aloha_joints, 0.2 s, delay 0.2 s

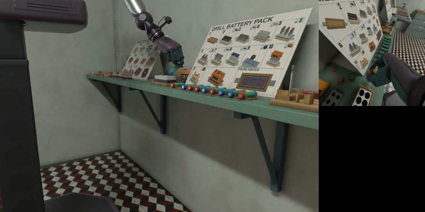R joints -36 63 -37 116 53 -10 64, 519 -83 897, 45 7 -89, 5 -100 -5, 5, tips 16 32 124, 16 59 125, 7 45 63, -11 42 56, -22 42 51. Torso joints 796. Base. Camera -60 -867 907, 51 84 -19, 85 -52 0
[-0.628, 1.091, -0.653, 2.030, 0.929, -0.173, 1.109, 0.06, 0.016, 0.032, 0.124, 0.016, 0.059, 0.125, 0.007, 0.045, 0.063, -0.011, 0.042, 0.056, -0.022, 0.042, 0.051, 0.796, 0.000, 0.000, 0.000]

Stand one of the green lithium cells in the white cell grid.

[-0.678, 1.110, -0.349, 2.137, 1.032, -0.839, 1.505, 0.00, 0.017, 0.046, 0.120, 0.018, 0.045, 0.120, 0.007, 0.045, 0.063, -0.011, 0.043, 0.056, -0.022, 0.042, 0.051, 0.796, 0.000, 0.000, 0.000]
